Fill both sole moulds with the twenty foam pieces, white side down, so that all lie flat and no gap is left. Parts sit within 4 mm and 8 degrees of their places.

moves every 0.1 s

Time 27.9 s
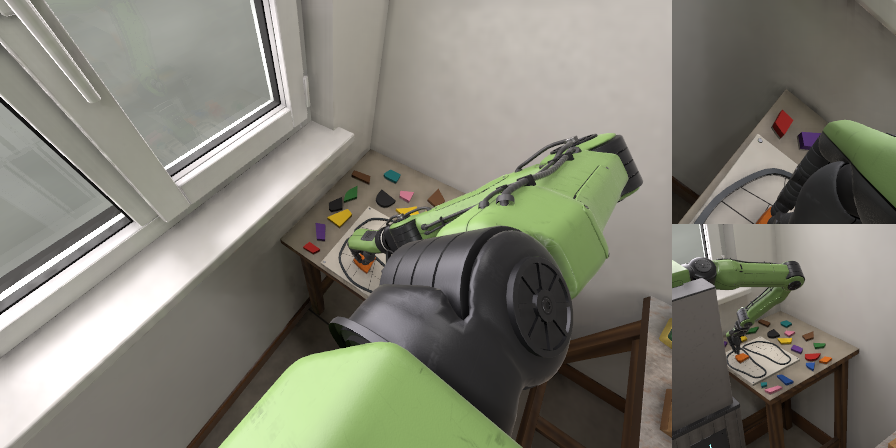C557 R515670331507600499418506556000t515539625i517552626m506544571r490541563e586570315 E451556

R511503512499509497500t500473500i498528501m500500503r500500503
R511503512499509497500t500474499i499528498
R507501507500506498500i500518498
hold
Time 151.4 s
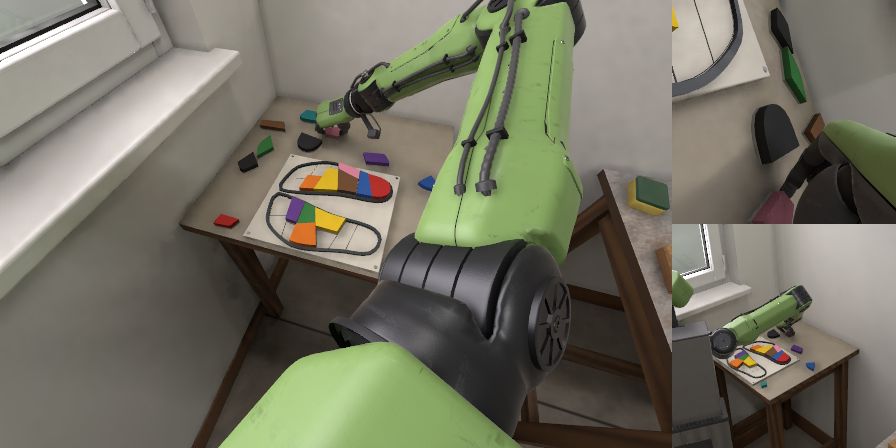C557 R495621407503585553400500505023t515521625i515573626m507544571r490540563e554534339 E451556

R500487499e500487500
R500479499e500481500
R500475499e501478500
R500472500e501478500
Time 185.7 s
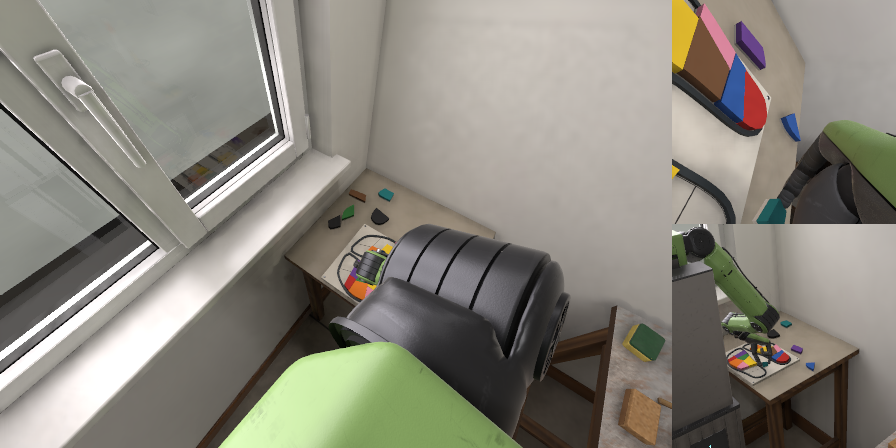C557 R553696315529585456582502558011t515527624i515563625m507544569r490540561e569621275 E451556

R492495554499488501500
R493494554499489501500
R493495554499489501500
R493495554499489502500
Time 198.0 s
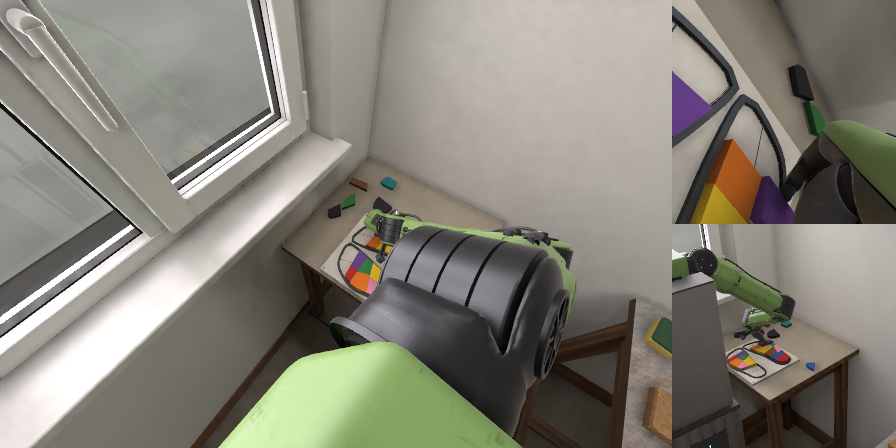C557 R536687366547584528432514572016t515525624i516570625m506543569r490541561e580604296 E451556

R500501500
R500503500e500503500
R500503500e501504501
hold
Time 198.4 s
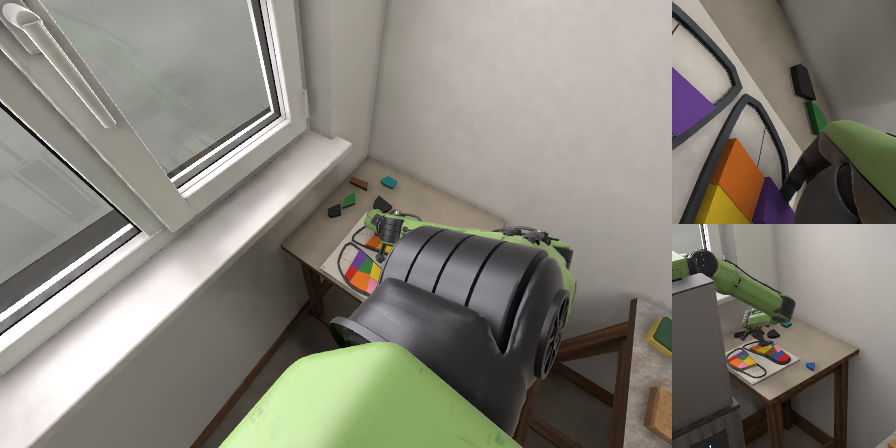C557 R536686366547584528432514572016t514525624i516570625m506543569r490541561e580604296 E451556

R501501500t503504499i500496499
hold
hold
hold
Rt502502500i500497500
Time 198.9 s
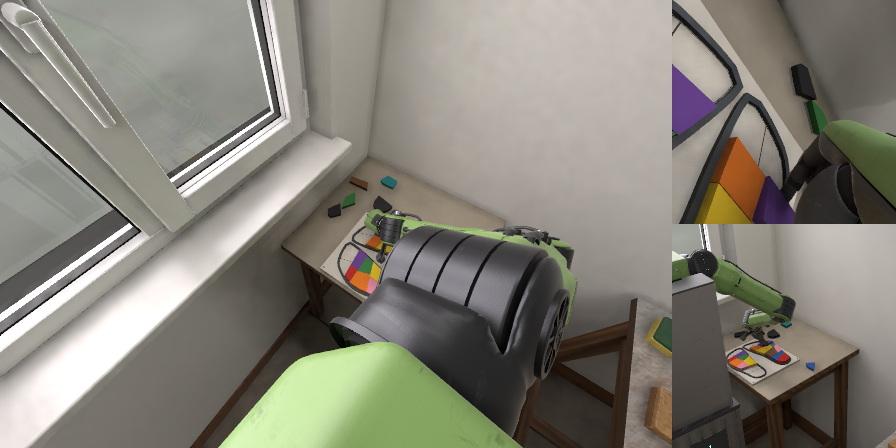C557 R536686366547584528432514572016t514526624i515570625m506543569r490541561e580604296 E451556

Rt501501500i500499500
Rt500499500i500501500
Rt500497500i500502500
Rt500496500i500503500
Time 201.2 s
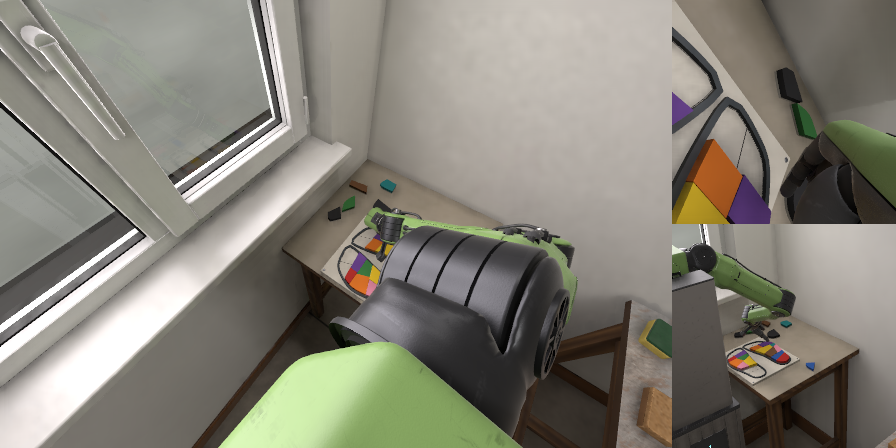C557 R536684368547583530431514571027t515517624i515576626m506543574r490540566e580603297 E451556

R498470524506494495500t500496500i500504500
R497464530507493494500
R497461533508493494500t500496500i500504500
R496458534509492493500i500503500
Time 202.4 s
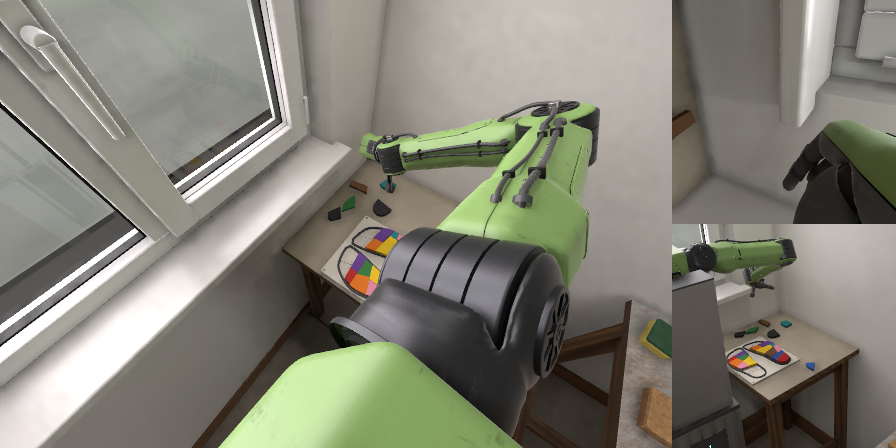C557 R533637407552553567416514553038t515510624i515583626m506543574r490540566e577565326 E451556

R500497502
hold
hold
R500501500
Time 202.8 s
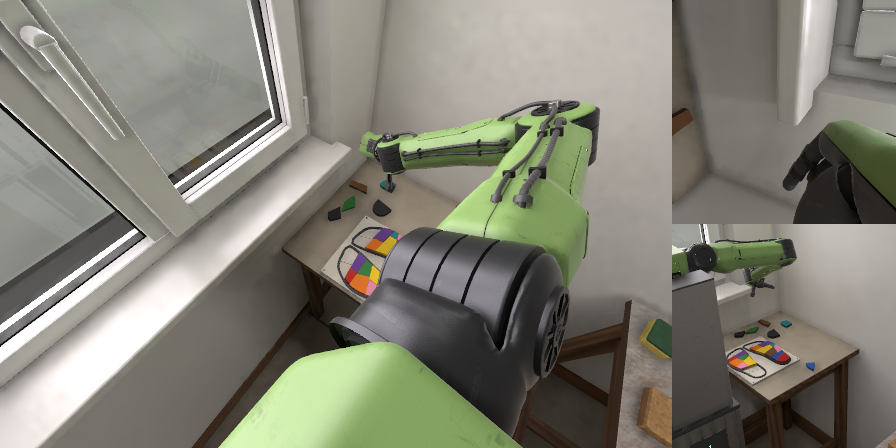C557 R533637408552553567416514553038t515510624i515583626m506543574r490540566e577565326 E451556

R500505500e500504500
R500510500e499508501
R499515500e499514501
R499520500e500521499
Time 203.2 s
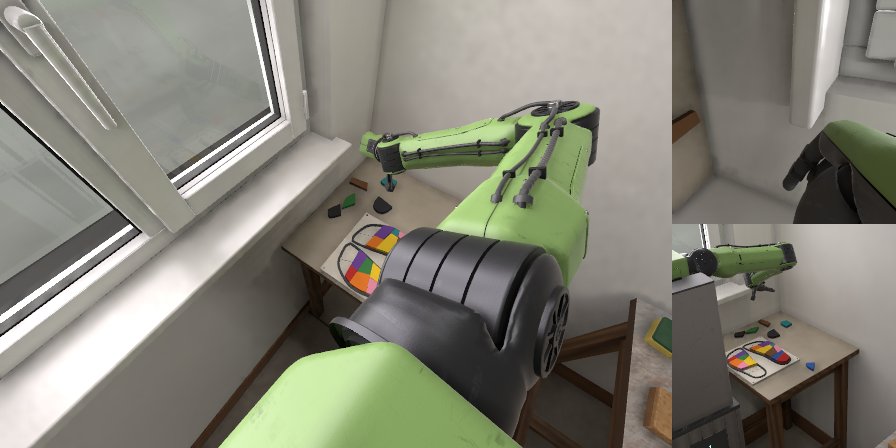C557 R533637408552553567416514553038t515510624i515583626m506543574r490540566e577565326 E451555

R500525500e502531496
R500528500e504541492
R499526500e503537493
R499522500e501526498
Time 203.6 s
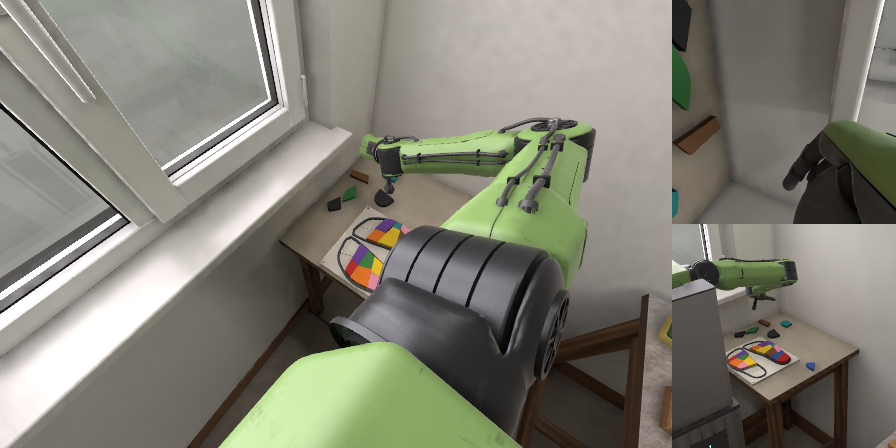C557 R533639408552553567416514553038t515510624i515583626m506543574r490540566e578569324 E451556

R499521500e500520500
R499521500e500519501
R500521500e500518501
R500522500e500523499
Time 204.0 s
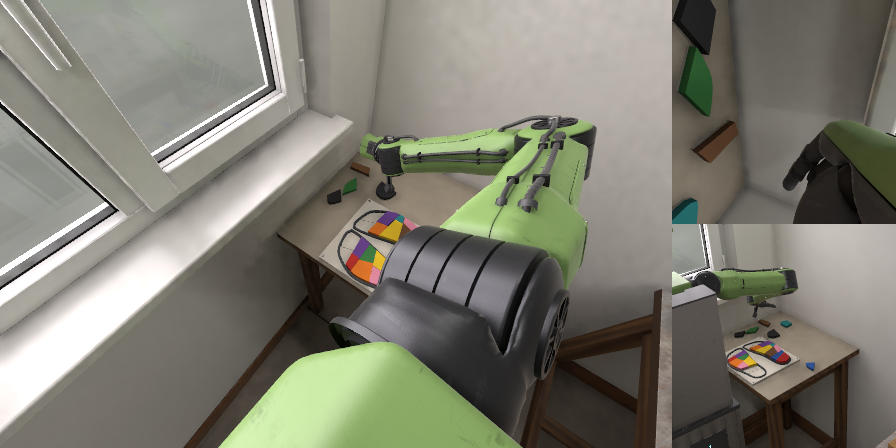C557 R533639408552553567416514553038t515510624i515583626m506543574r490540566e578570324 E451556

R500522500e501524499
R499521500e500521500
R499521500e500521500
R499522500e500521500
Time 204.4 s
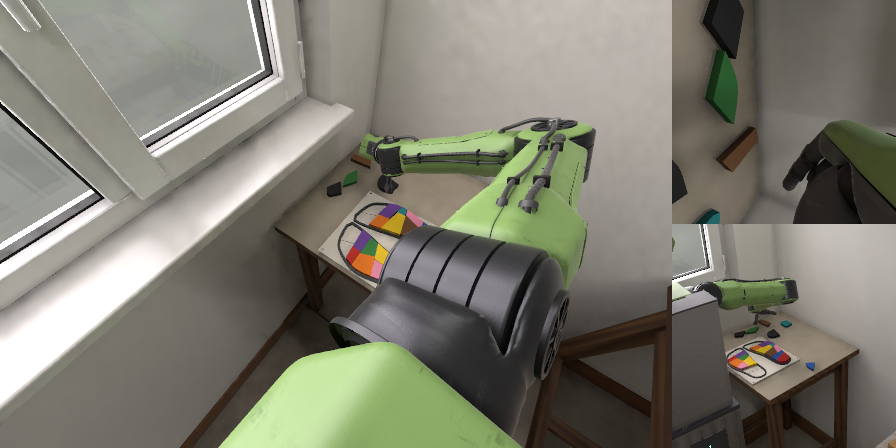C557 R533639408552553567416514553038t515510624i515583626m506543574r490540566e578569324 E451556

R500521500e500518501
R500521500e500519501
R500521499e500520500
R500519499e499516502
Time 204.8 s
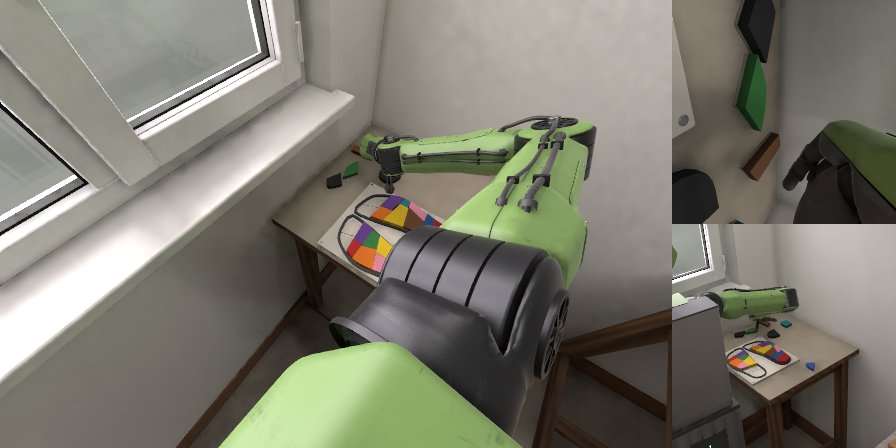C557 R533639408552553567416514553038t515510624i515583626m506543574r490540566e578569324 E451556

R500514500e496502508
R499509500e496497507
Re498498503
hold
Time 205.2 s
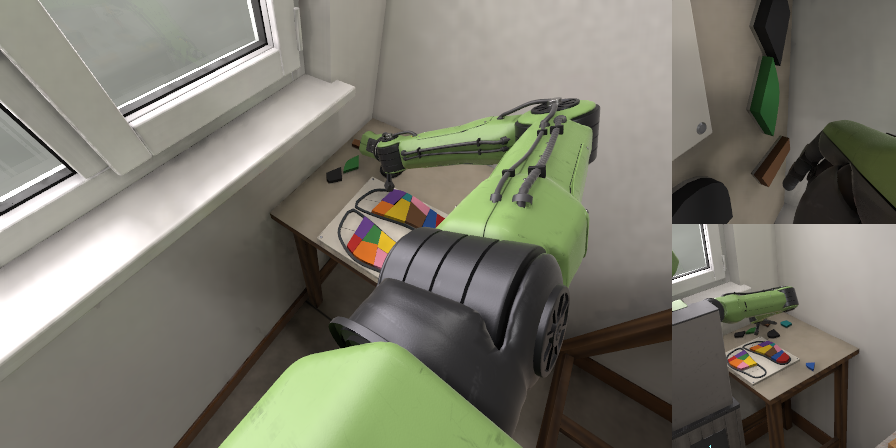C557 R533637408552553567416514553038t515510624i515583626m506543574r490540566e577564326 E451556

hold
hold
hold
R486498496497494502500
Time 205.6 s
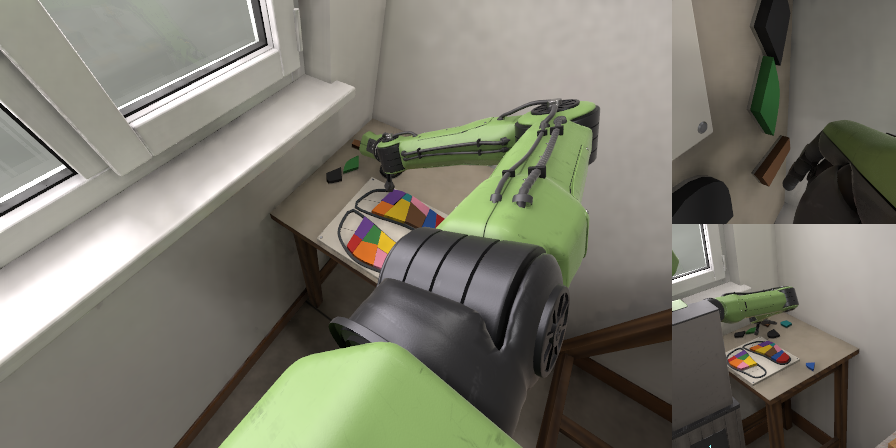C557 R532637407551554567416514552038t515510624i515583626m506543574r490540566e576565326 E451556

R469495491495488505500
R458497487492483507500
R455499484490480508500
R457500481490479509500
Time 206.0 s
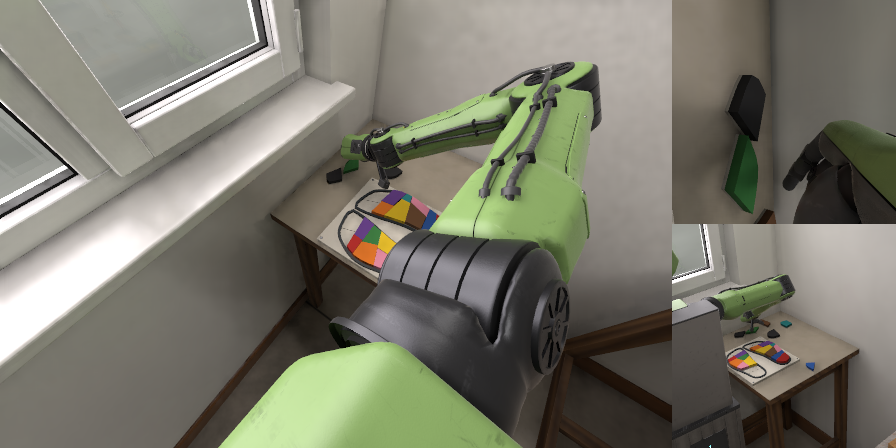C557 R513637402526567570404510526038t515510624i515583626m506543574r490540566e572555331 E451555

R460500480489479509500
R467500480488480508500
R473501479487481507500
R481499483487486504500
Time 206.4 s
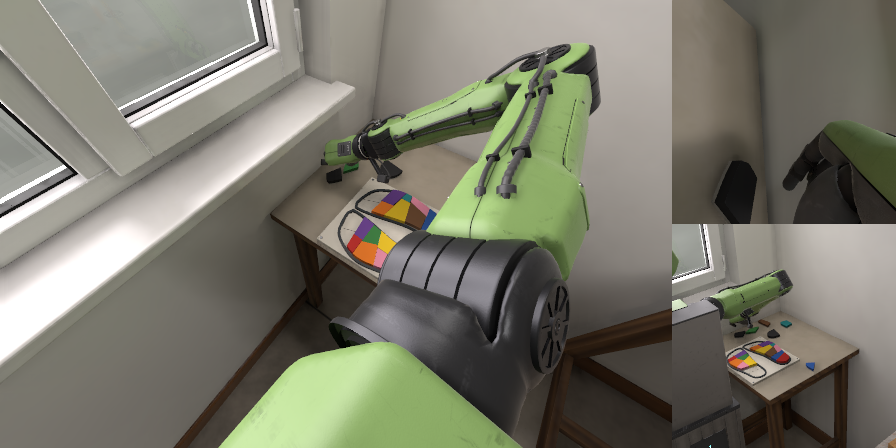C557 R498637392499580560400501497038t515510624i515583626m506543574r490540566e569551333 E451556

R487497489488491501500
R493497494492496500500
R498499498
hold
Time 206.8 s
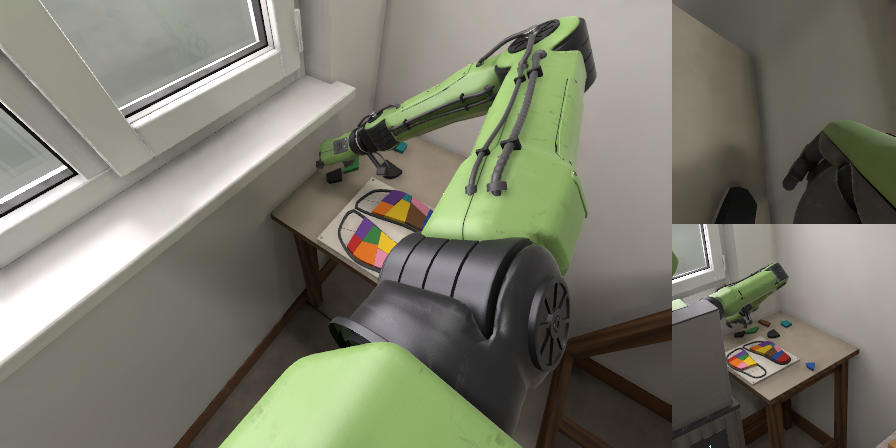C557 R496636390496585552400500491038t515510624i515583626m506543574r490540566e565545336 E451555

hold
R500501500
R499505500e499504501
R499512500e499511501
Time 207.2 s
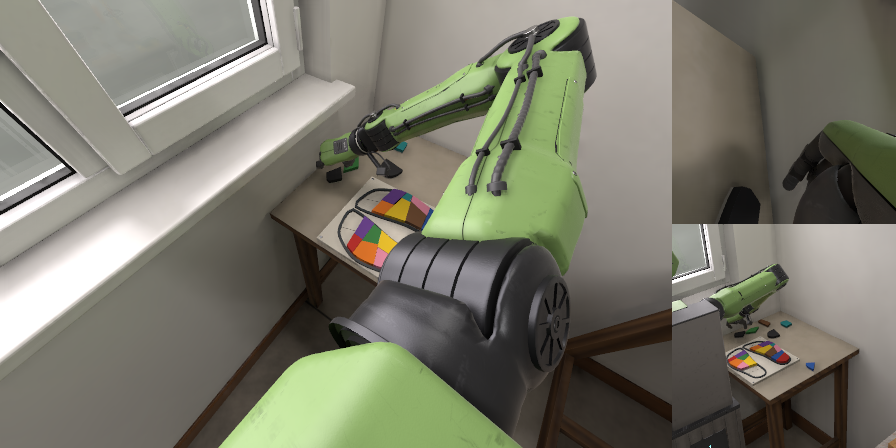C557 R496636390496585552400500492038t515510624i515583626m506543574r490540566e564544336 E451555

R500517500e499516500
R500516500e499515500
R500509500e499508500
hold
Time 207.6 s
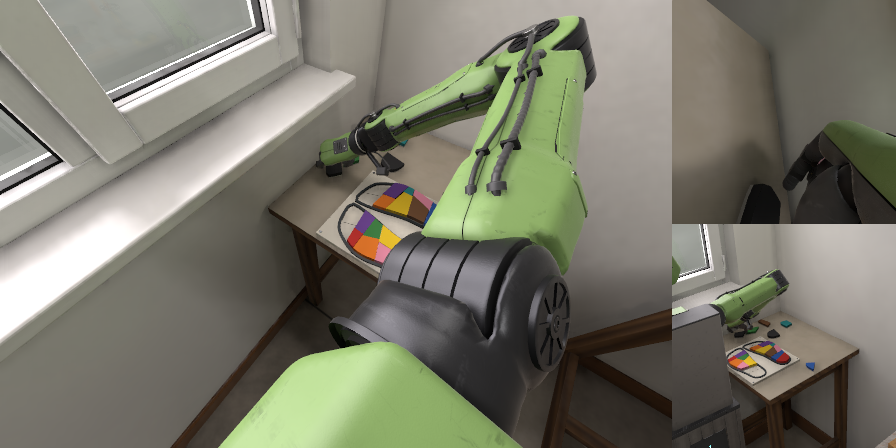C557 R496636390496585552400500492038t515510624i515583626m506543574r490540566e564545336 E451556

hold
hold
R500500500
hold
R500500500500499500500
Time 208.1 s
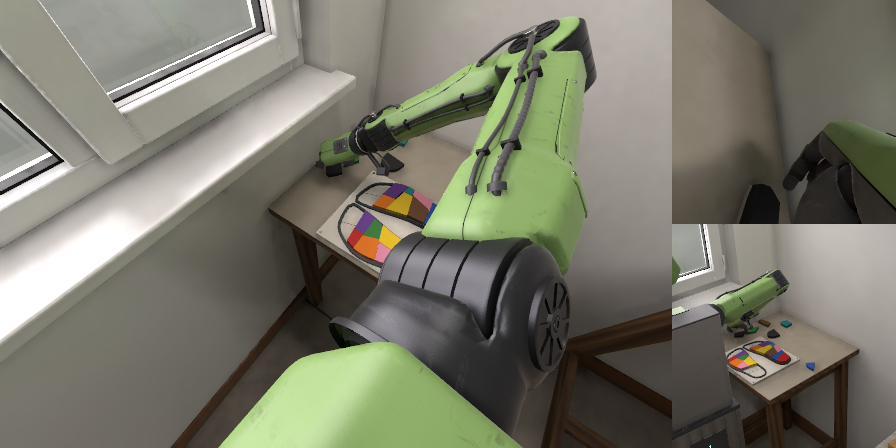C557 R496636390496585552400500492038t515510624i515583626m506543574r490540566e564545336 E451556

hold
hold
R500501500
R500505500e500505500
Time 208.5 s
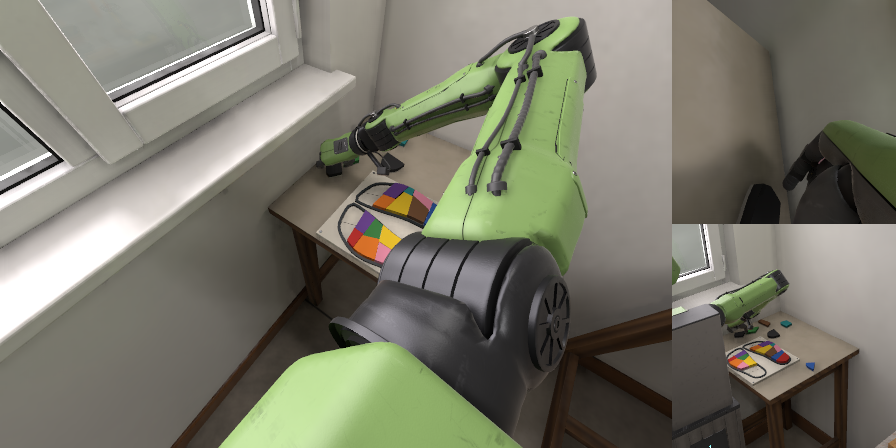C557 R496636390495585552400500491038t515510624i515583626m506543574r490540566e564545336 E451555

R500509500e500509500
R500510500e499509500
hold
hold
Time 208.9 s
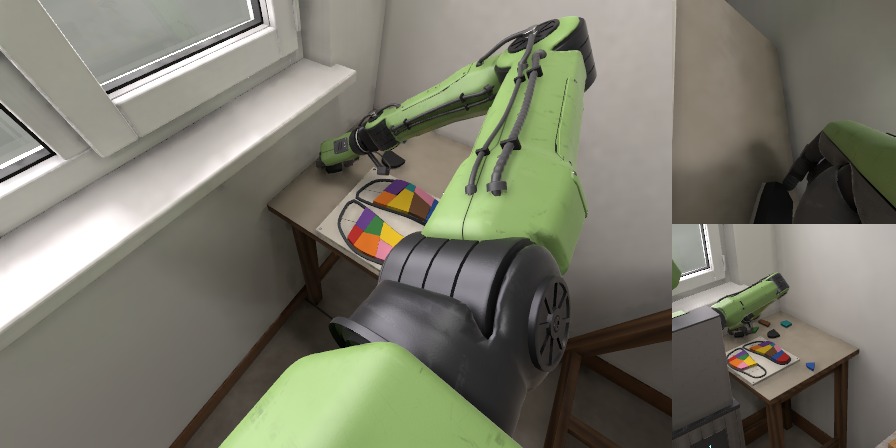C557 R496637390495585552400500491038t515510624i515583626m506543574r490540566e564545336 E451556

hold
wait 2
Rt500506500i500496500
hold
Ri500496500
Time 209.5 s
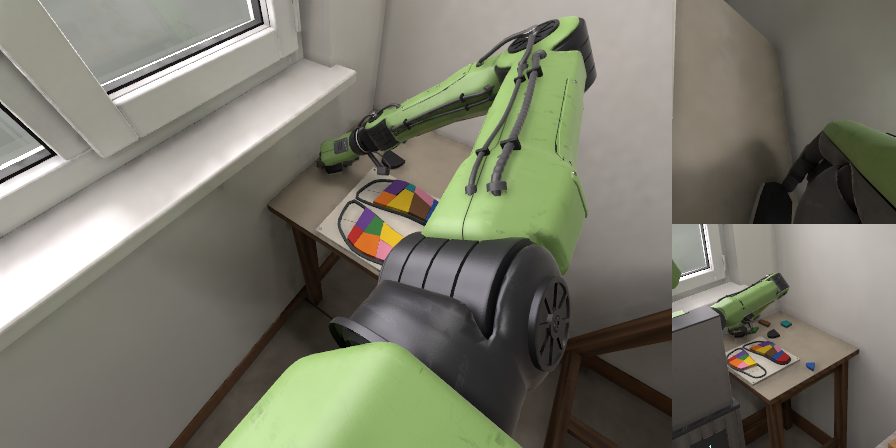C557 R496637390495585552400500491033t515514624i515580626m506543574r490540566e564545336 E451556

Rt500504500i500495500
Ri500495500
Rt500503500i500494500
Rt500501500i500498500
Rt501504499i501496499m500500498r500500498
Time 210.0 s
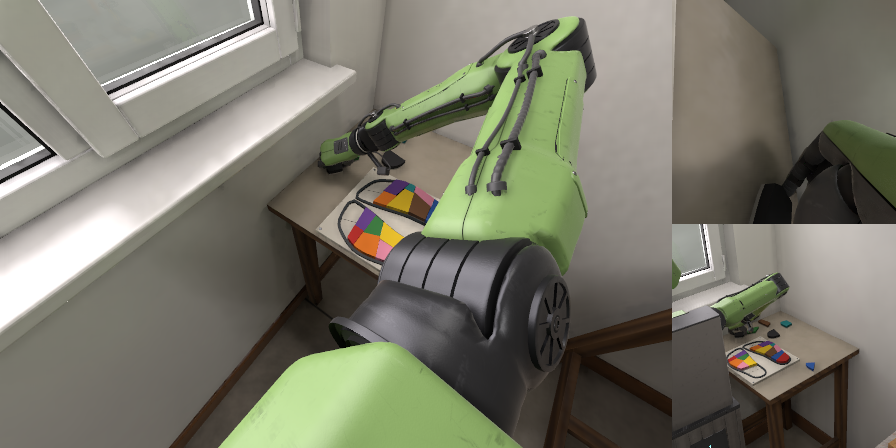C557 R496637390495585552400500491028t515517625i515576626m506543574r490540566e564545336 E451556

Rm500500497r500500497
Rt500506499i500495499m500500497r500500497
Rm500500497r500500497
Rt500505500m500500497r500501498
hold
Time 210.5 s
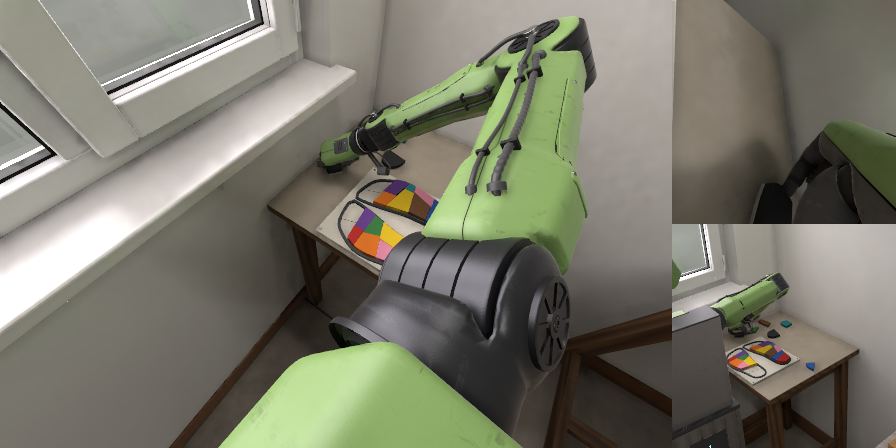C557 R496637390495585552400500491026t515518624i515575625m506543570r490540562e564545336 E451556

R499498500
R499491500e500491500
R500482499e500483500
R501478499e500478500
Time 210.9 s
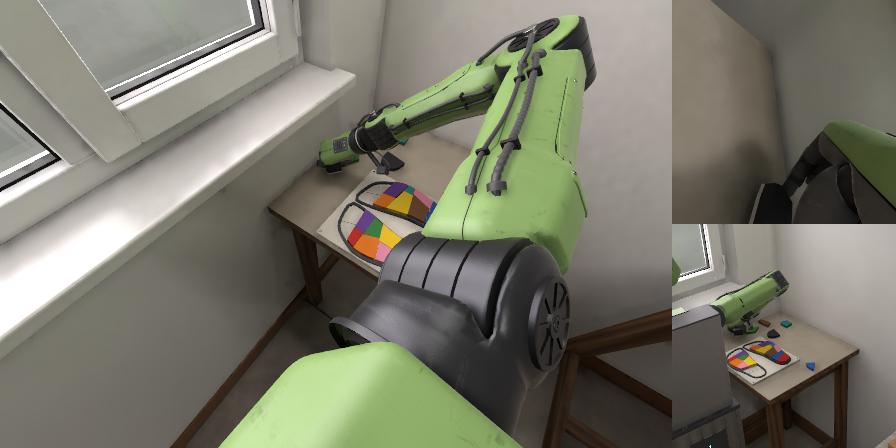C557 R496636390495585552400500491026t515518624i515575625m506543569r490541561e564545336 E451556

R501480499e500480500
R500487499e500486500
R500495500
hold
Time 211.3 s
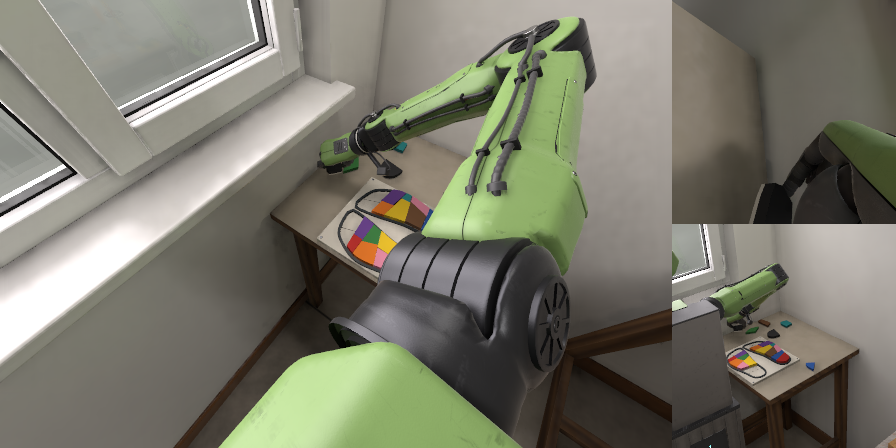C557 R496637390495585552400500491026t515518624i515575625m506543569r490541561e564545336 E451555

hold
hold
R499499499506503501500
R499499498512506501500
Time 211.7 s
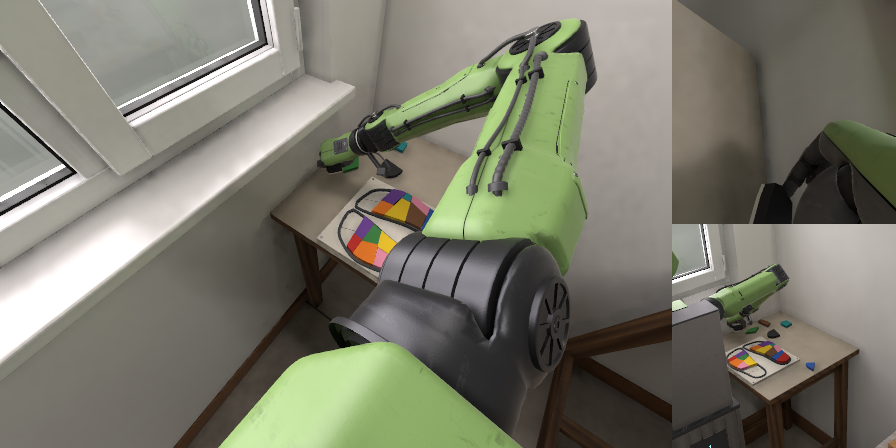C557 R496636390496583555400500492026t515518624i515575625m506543569r490541561e566547335 E451556

R500497497516509501500
R503495499517511500500
R512495509515514498500
R522496521512517497500
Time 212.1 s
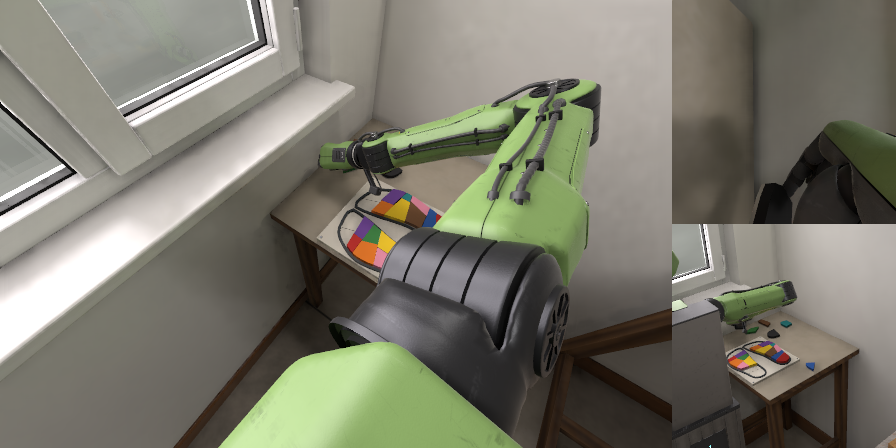C557 R497634391505570571400500506026t515518624i515575625m506543569r490541561e575561328 E451556

R532498530507520498500
R540499533503522500500
R542499526502524500500
R542498516503525500500
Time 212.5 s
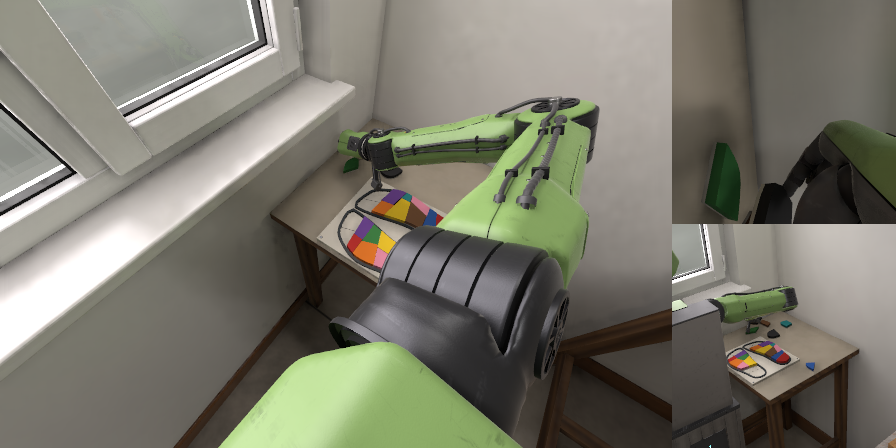C557 R516633404533563571409501541026t515518624i515575625m506543569r490541561e576564327 E451556

R538500509503523500500e502504497
R531503504503518499500e501506498
R517503502502511499500
hold
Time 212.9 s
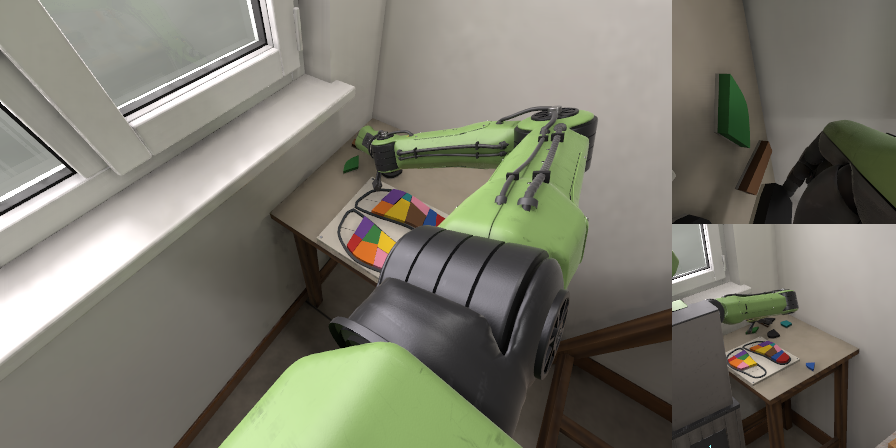C557 R529634407551560561423499564026t515518624i515575625m506543569r490541561e577568325 E451556

R500500499
hold
R500499500
R500496500e500493501
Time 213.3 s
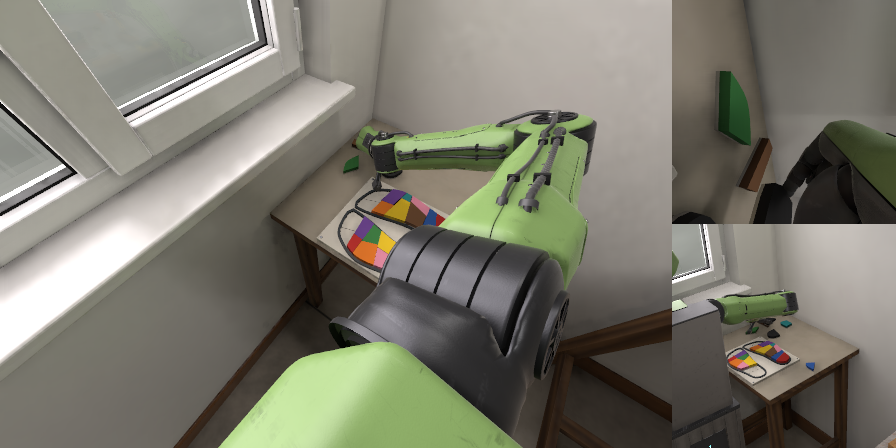C557 R530634407551560561424499565026t515518624i515575625m506543569r490541561e577568325 E451556

R499491500e500489500
R499484499e499481501
R500478499e497468505
R500475500e494458509
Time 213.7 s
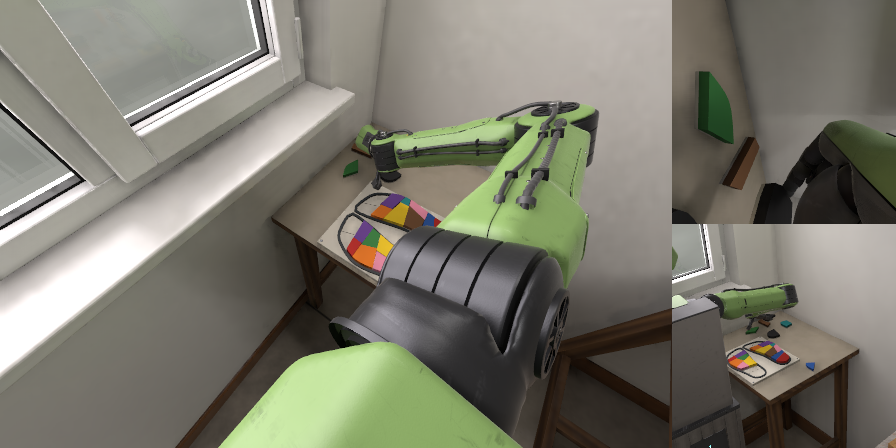C557 R529633407551560562424499564026t515518624i515575625m506543569r490541561e576564327 E451556

R500478500e496467506
R500481500e499477502
R501483499e501483499
R501481499e500480500
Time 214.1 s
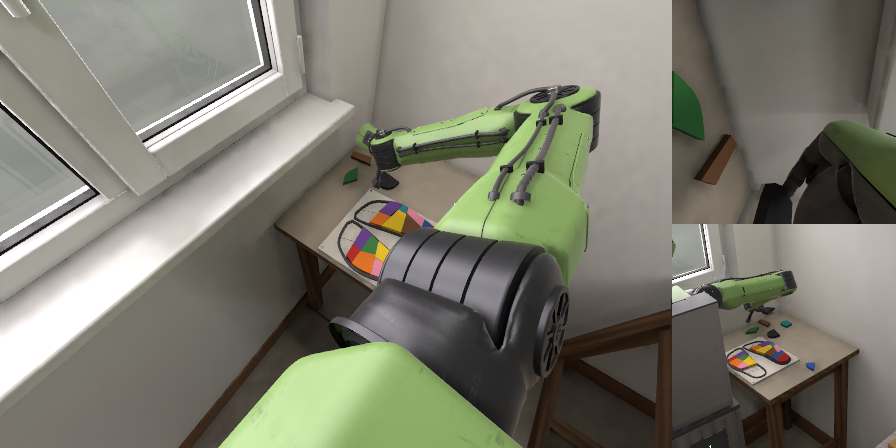C557 R529632407551560561424499565026t515518624i515575625m506543569r490541561e575561328 E451556

R500480500t499504500r500500499e500480500
R499479500e499477502
R500480500e499478501
R500481500e501482499
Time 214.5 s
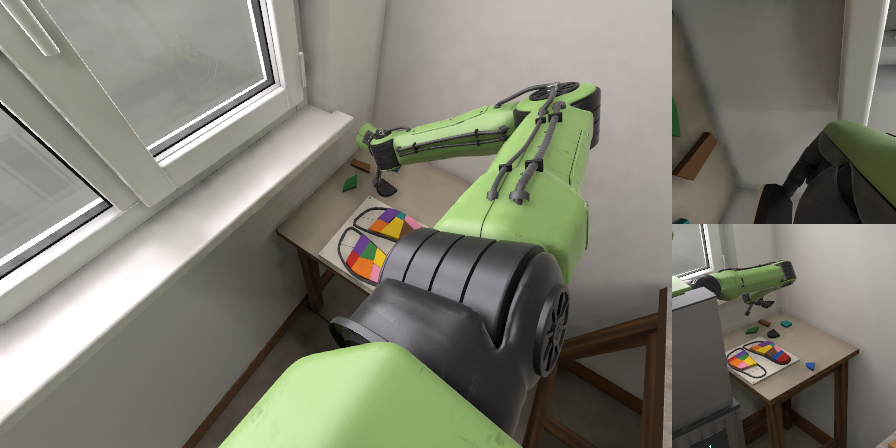C557 R529632407551560561424499564026t514518625i515575625m506543569r490541560e575559329 E451556

R500482500e501484498
R500481499e500481500
R500481499e501482499
R500481500e501484498
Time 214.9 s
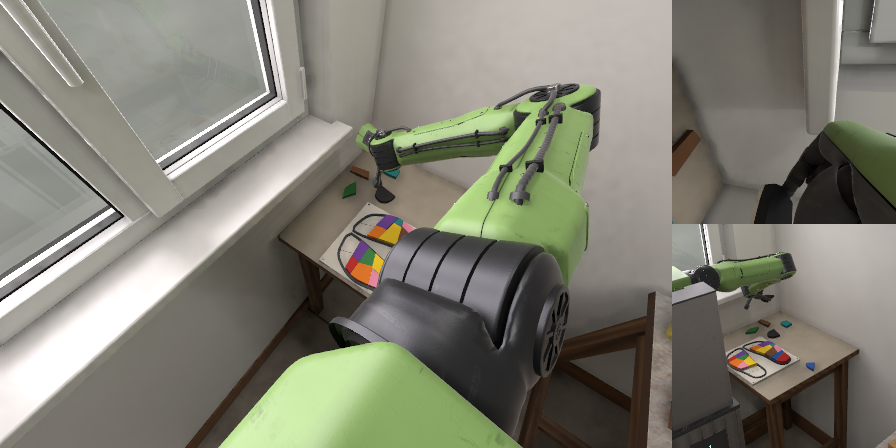C557 R529632407551560561424499565026t514518625i515575625m506543569r490541560e575561328 E451555

R500484500e505495493
R500489500e507509489
Re504509492
hold
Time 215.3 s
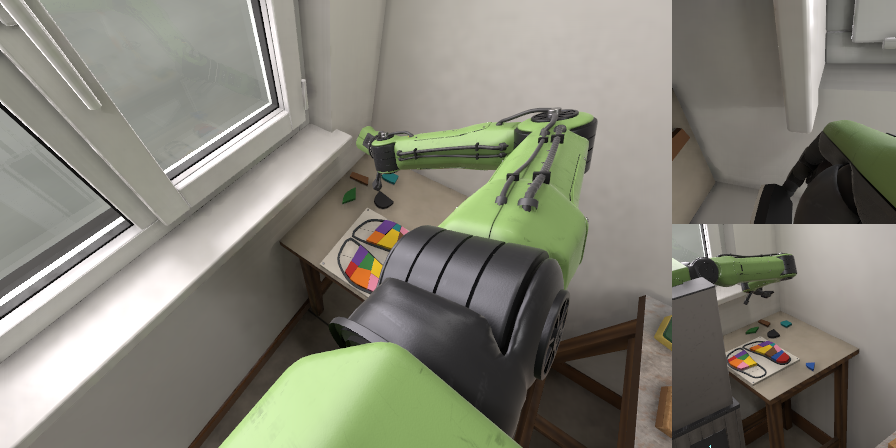C557 R530634407551560561424499565026t514518625i515575625m506543569r490541560e577568325 E451555

hold
hold
hold
R498513484497501501500
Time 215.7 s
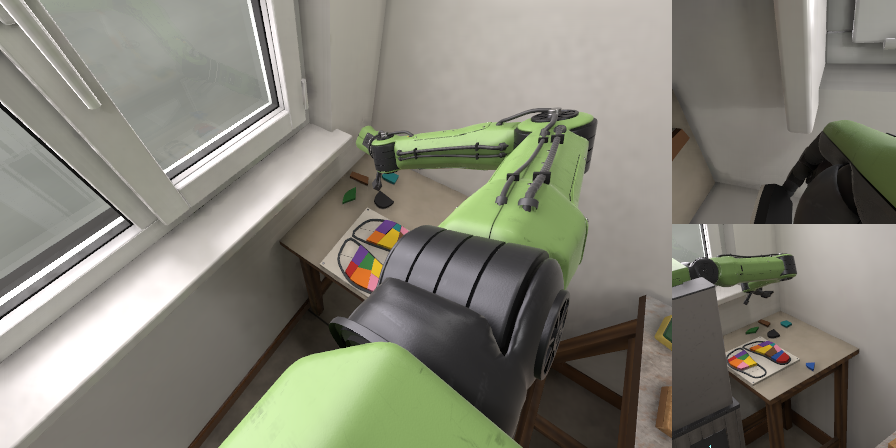C557 R530634407551560561424499565026t514518625i515575625m506543569r490541560e577568325 E451556

R495527468494501503500t501504499
R491535461492501504500
R488539457491501504500
R486541455490501505500
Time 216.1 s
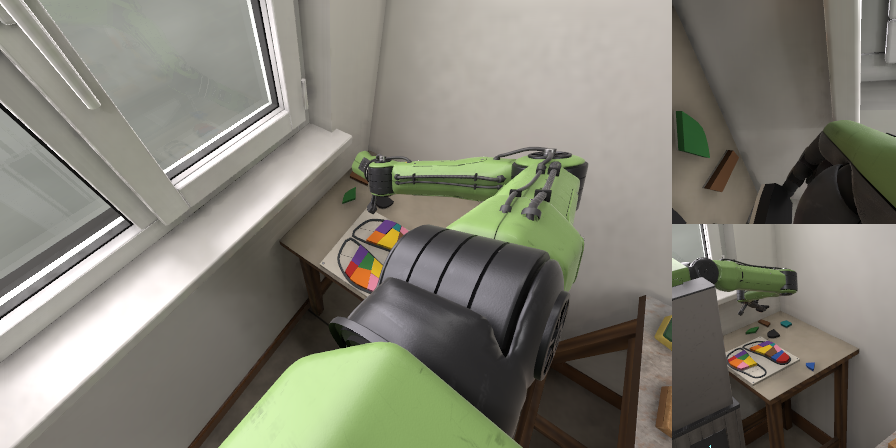C557 R526649390549569553425503566026t515518624i515575625m506543569r490541560e579583317 E451556

R486541456490500505500
R486540456489500505500
R487539457490501505500
R489534462491501504500
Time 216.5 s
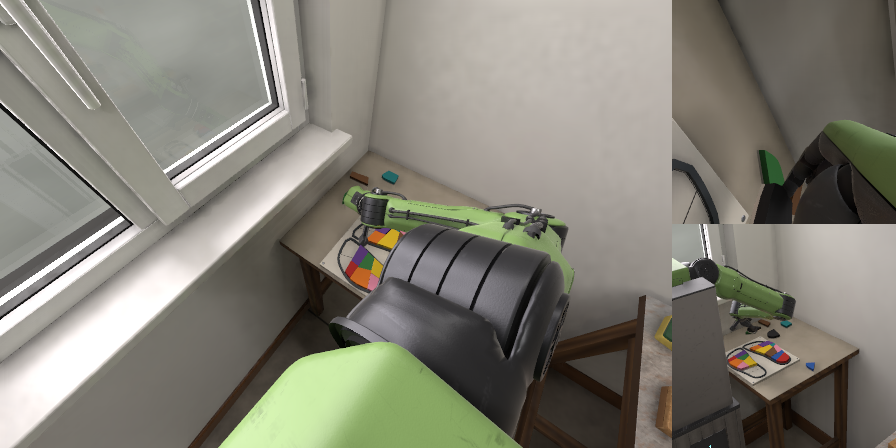C557 R519667371544580541425508566026t515518624i515575625m506543569r490541560e578601302 E451556

R491528470493501503500
R495523482495500501500
R498518493497500500500
R499510499
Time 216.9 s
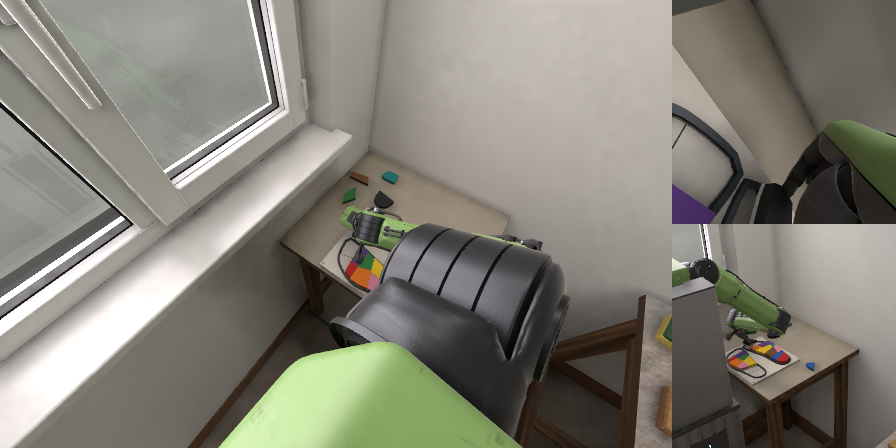C557 R517677363542584534425511565026t515518624i515575625m506543569r490541560e575610294 E451556

R500503500
hold
hold
hold
hold
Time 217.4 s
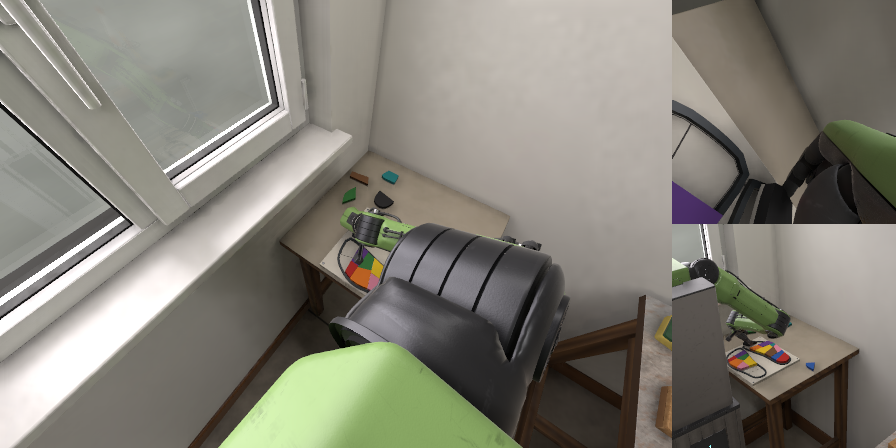C557 R517678363542584534425511565026t515518624i515575625m506543569r490541560e574611294 E451556

R502500498
R505501496499501501500
hold
hold
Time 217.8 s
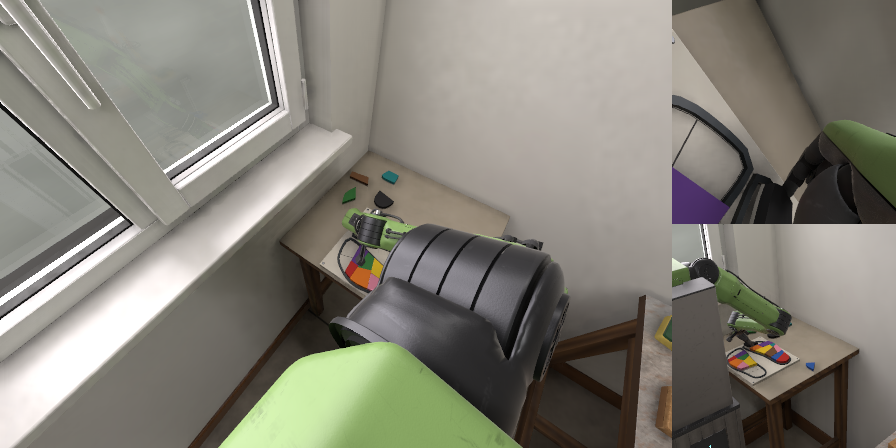C557 R518678362542585533426511566026t515518624i515575625m506543569r490541560e575610294 E451556

R500500500
hold
hold
R500502500
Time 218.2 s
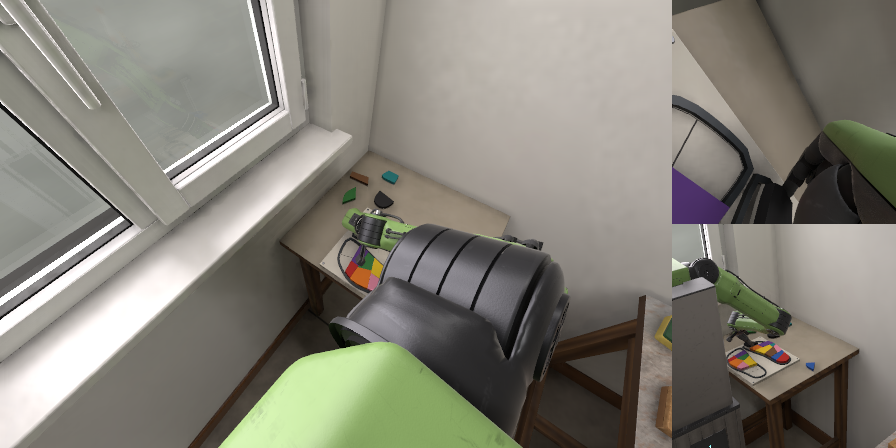C557 R518679362542585533426511566026t515518624i515575625m506543569r490541560e576610294 E451556

R500504500e499504499
R500503500e500504500
hold
hold
Rt503504500
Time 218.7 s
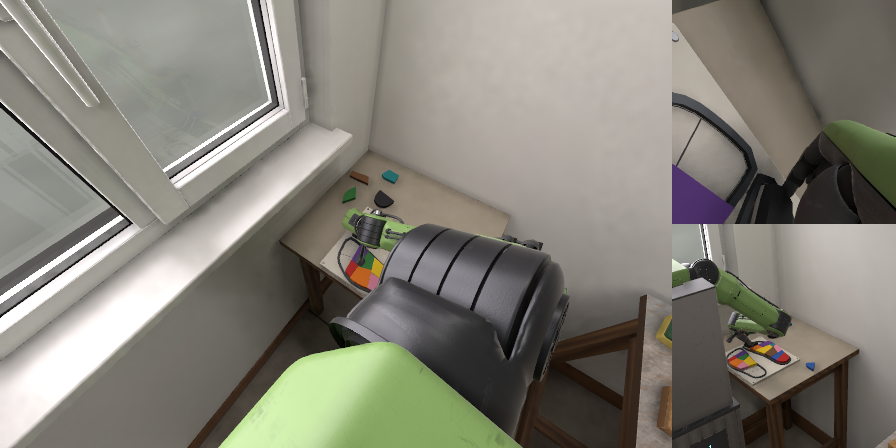C557 R518679362542585533426511566026t513518624i515575625m506543569r490541560e575610293 E451556

Rt501502500i500498500
R500501500500500500500t500499500i500501500
Rt500498500i500502500
Rt500497500i500503500
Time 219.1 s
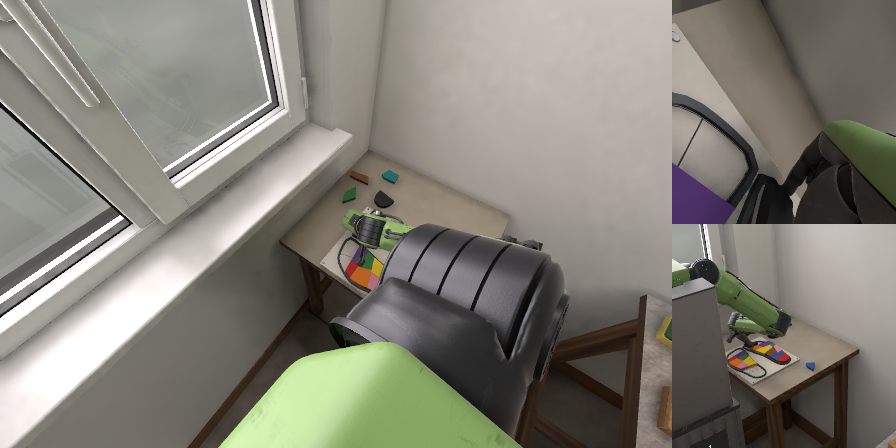C557 R518679361542585533426511566028t512518624i515577625m506543569r490541560e575610293 E451556

Rt501495500i500503500
Rt501494500i500504500m500500502r500500502
Rt502495500m500500504r500499504
Rt503496500m500500504r500499504
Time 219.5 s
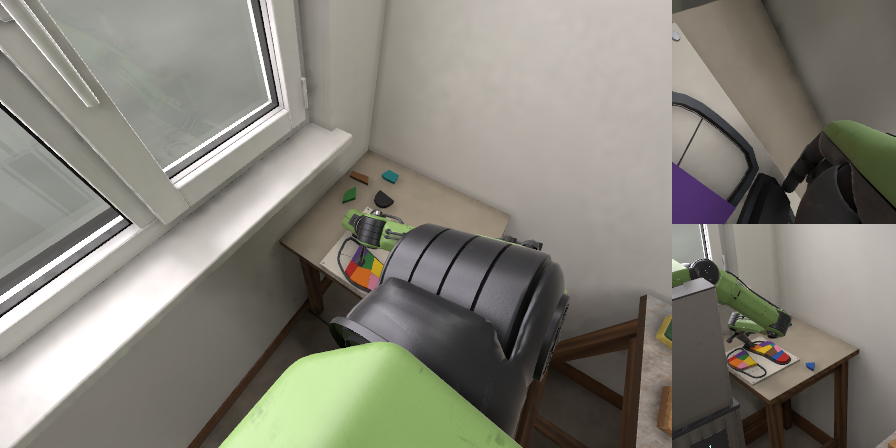C557 R518679361542585533426511566034t513513624i515581625m506543571r490541562e575610293 E451556

Rt504497501m500500503r500499503
Rr500500502
Rt504499501
hold
R500500501t504500500m500500501
hold
Rt504501500
R500496501
R500489501501501501500
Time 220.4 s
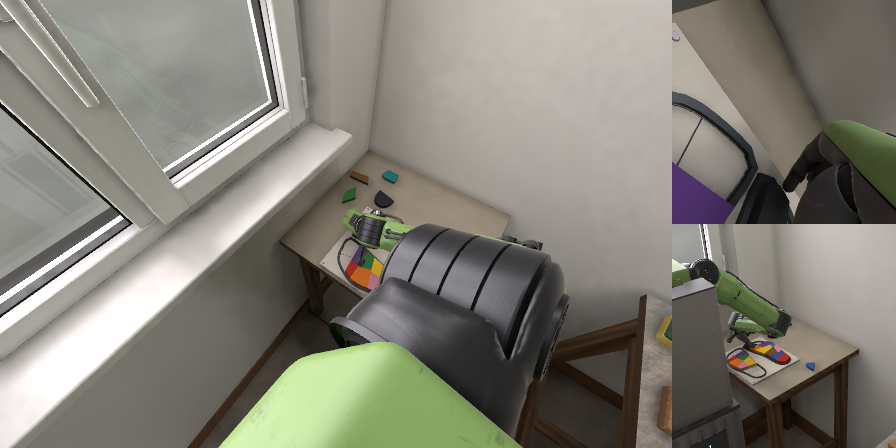C557 R518678361542585533426511566036t516511625i515581625m506543574r490540566e576610294 E451556

R500487505502504505500t500501500
R501490509501508510500t498500500i500499500
R501491516501511514500t498503500i501497500m500500499
R501492523501514518500t499504500i501495500m500500497r500500498
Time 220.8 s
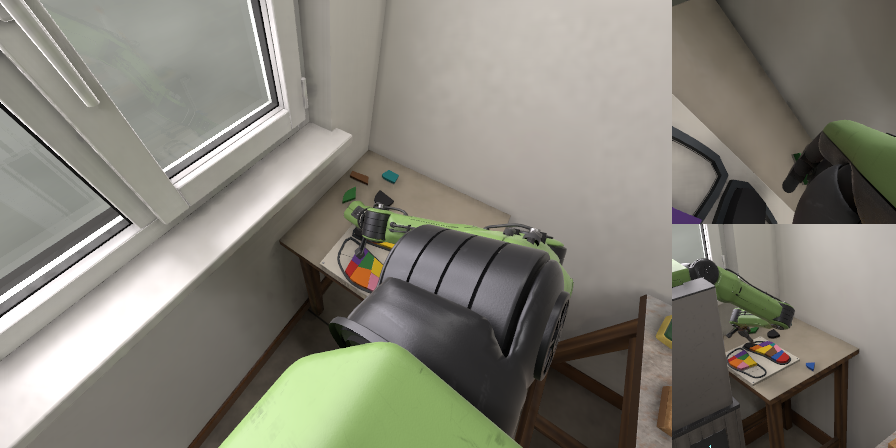C557 R518674365534589530433500574035t516512625i515580625m506543574r490540566e579604298 E451556

R501494530501517520500t499502500i500498500m500501500r500500501
R501495535501519521500t499500500m500500501r500500501
R500495537501519521500t500501500i500501500
R500495536501519521500t500501500
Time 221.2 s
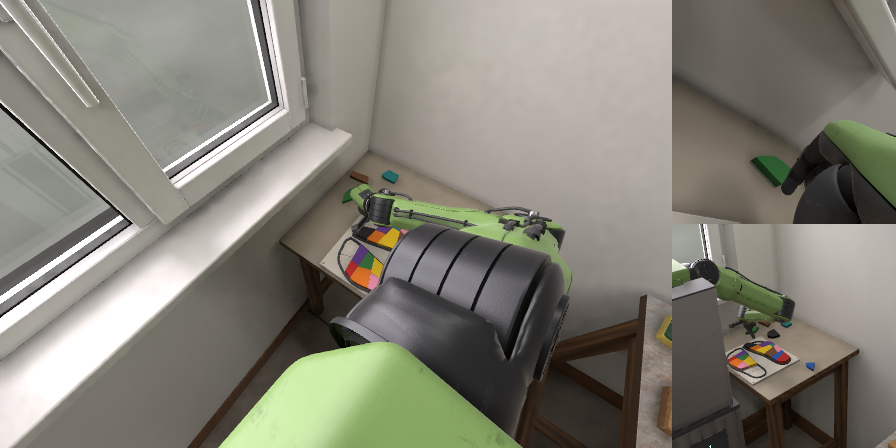C557 R518672379512596525458482589032t515514625i515578625m506543574r490540566e577601304 E451556

R501496535501520521500t500503500i500497500
R501497535500519521500t500501500i500499500
R502498534501518521500t500503500i500497500
R503499535500519522500t500501500i500499500
